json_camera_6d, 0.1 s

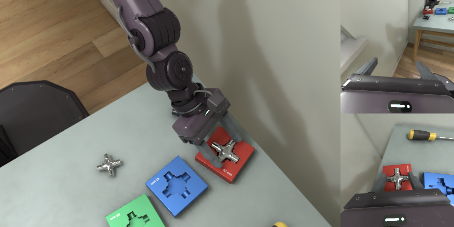R 113 73 766, 55 71 44, -61 70 -37, 61. L -300 -514 936, 75 58 33, -55 82 -19, 110. Camera 742, -3 -49 -87
{"right": {"position": [0.113, 0.073, 0.766], "rotation": [0.571, 0.059, -0.819, -0.609, 0.700, -0.373], "gripper": 0.061}, "left": {"position": [-0.300, -0.514, 0.936], "rotation": [0.377, 0.039, -0.925, -0.545, 0.817, -0.188], "gripper": 0.110}}

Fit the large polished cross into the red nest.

{"right": {"position": [0.113, 0.073, 0.766], "rotation": [0.571, 0.059, -0.819, -0.609, 0.700, -0.374], "gripper": 0.077}, "left": {"position": [-0.300, -0.514, 0.936], "rotation": [0.377, 0.039, -0.926, -0.545, 0.817, -0.187], "gripper": 0.110}}
